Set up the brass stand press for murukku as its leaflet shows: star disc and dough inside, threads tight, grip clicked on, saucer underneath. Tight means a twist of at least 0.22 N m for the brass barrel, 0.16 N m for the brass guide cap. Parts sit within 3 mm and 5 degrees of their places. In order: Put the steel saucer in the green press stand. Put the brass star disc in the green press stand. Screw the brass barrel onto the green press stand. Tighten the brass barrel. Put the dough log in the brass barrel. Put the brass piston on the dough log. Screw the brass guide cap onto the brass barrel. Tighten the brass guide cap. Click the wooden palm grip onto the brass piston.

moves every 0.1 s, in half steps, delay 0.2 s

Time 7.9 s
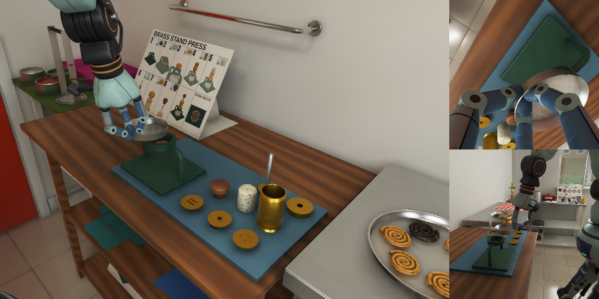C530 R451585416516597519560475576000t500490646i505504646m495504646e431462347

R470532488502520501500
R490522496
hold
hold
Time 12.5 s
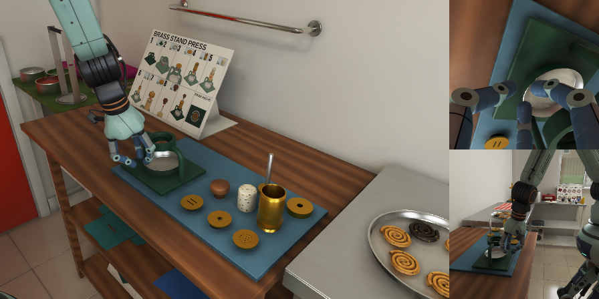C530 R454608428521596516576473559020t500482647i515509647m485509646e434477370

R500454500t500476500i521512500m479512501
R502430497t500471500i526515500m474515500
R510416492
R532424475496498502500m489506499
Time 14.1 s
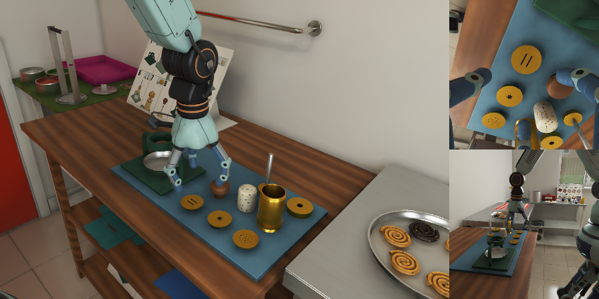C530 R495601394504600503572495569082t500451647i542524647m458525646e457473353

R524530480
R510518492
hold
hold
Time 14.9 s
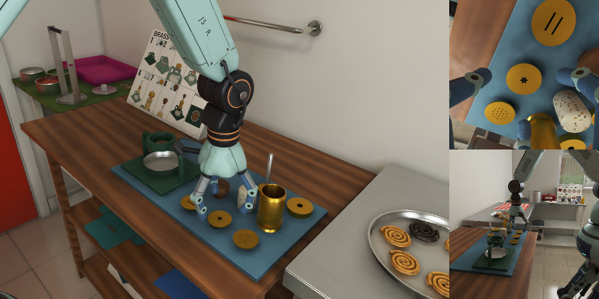C530 R504609387501600501571499571082t500451647i542524647m458525646e463477354

R500530500t500505500i496497500m504498500
R501530498t500505500i496497500m504498500
R501524498t500505500i496497500m504498500
R500516500t500505500i495498500m504498500
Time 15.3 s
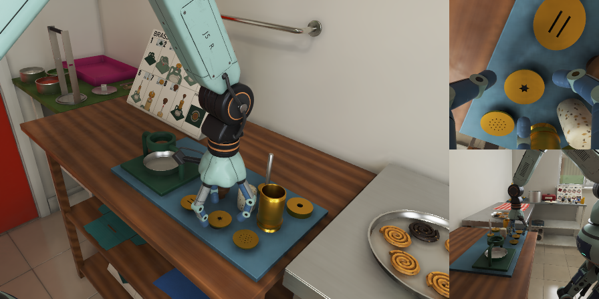C530 R504615387500600500570500571070t500457647i538522647m462521646e466481357

R500510500t500506500i495498500m504498500
Rt500506500i495498500m504498500
Rt500506500i495497500m504498500
Rt500506500i496497500m504498500
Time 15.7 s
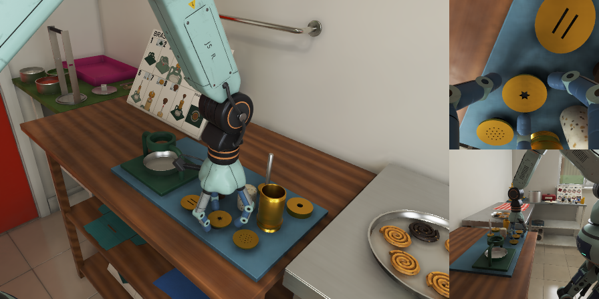C530 R504618387500600500570500571057t500465647i532519647m467519647e468483358

Rt500506500i496497500m504498500
Rt500501500i495497500m504498500
Rt500502500i498499500m501499500
Rt500505498i494497498m505497498
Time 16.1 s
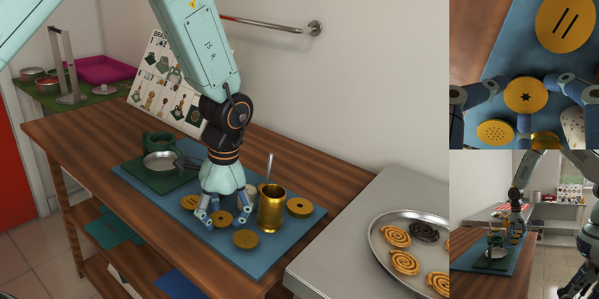C530 R504618387500600500570500571049t500470647i529517647m470517647e468483358

Rt500507498m506497498
R499498502t500506498i494496498
R497480505500496500500
R490460513500488500500
R474448534500472500500m505496499
R462446554500458500500
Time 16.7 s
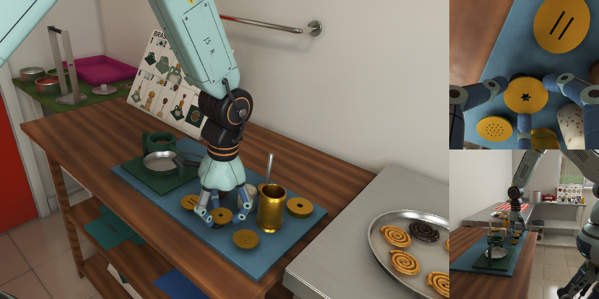C530 R504615388500600500569500573047t500471647i528516647m471517646e467482358

R451450566500448500500
R447454573500440500500
R445456577500438500500
R442458577501438503500
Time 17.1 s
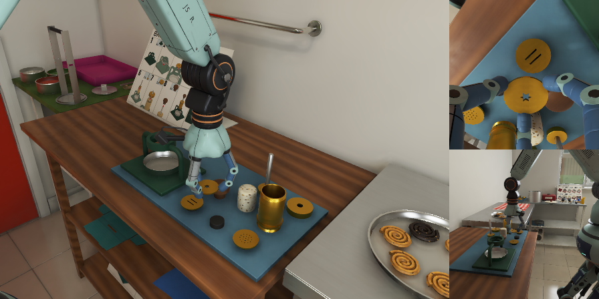C530 R495604400501600500541500591047t500471647i528516647m471517647e458476358

R442458577501438503500
R445460577500438500500
R446460575500440500500
R443462575502440501500
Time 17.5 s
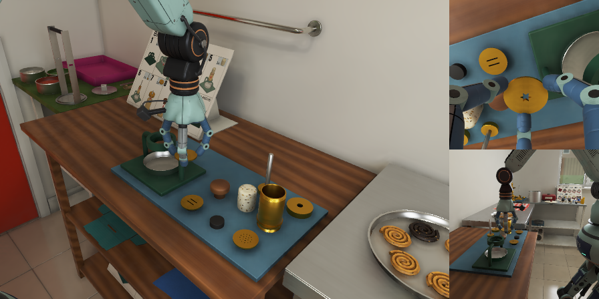C530 R480593418501600500489501599047t500471647i528516647m471517647e448475362

R444474574502440501500
R450486568501444503500
R466506547501462503500
R483524523502482501500
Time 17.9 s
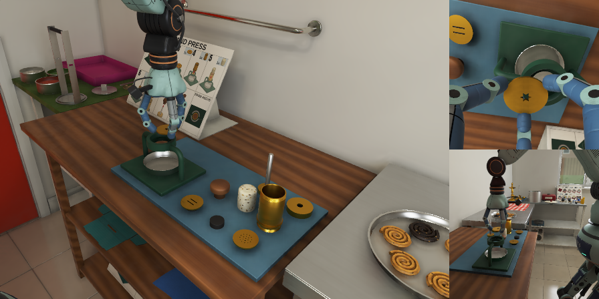C530 R468587434500600500446500584047t500471647i528516647m471517647e443477367

R496520507500494500500
R499506502500498500500
hold
hold
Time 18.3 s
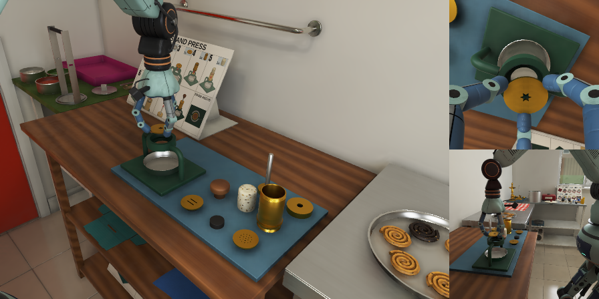C530 R466591437500600499439501579047t500471647i528516647m471517647e442480370

R500508496
R503514492
R501516494
R499516497
R500512500t500504499i494497498m506497498
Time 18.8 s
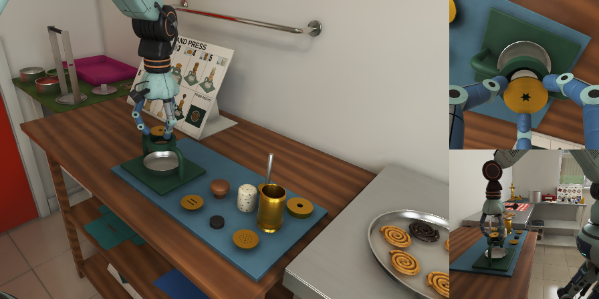C530 R466592437500600500439500579047t500471647i528516647m471517647e443480371

hold
hold
Rt500503499i495498499m504498499
Rt500501500i498499500m501499500
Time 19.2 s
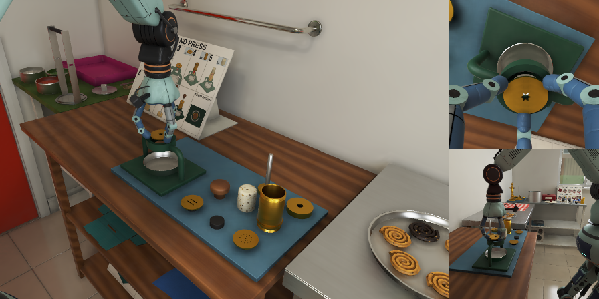C530 R466594436500600500439500579047t500471647i528516647m471517646e443481371

Rt500499500i501501500m499500500
Rt500497500i503502500m497502500
Rt500495500i505503500m496503500
Rt500487500i510506500m489506500
Ri507504500
Rt500493500m491505500
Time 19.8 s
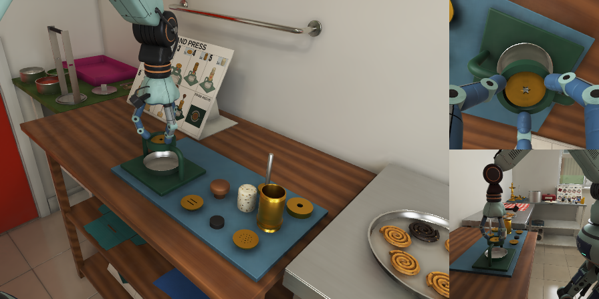C530 R466594436500600500439500579053t500468647i531518647m469518646e443481371

Rm499500500
Rm502499500
Rm503498500
hold
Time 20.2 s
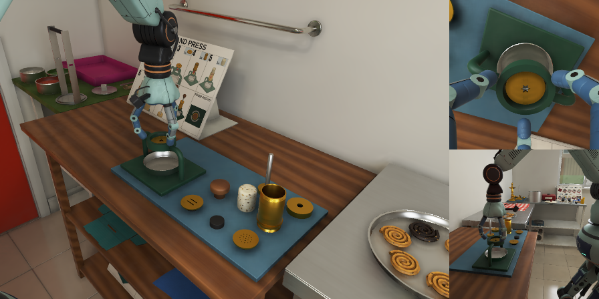C530 R466595436500600500439500579073t500457647i537522647m459523647e443481371

hold
R506482494t500493500i506503500m495503500
R517466487500498500500m495503500
R541466469500494500500
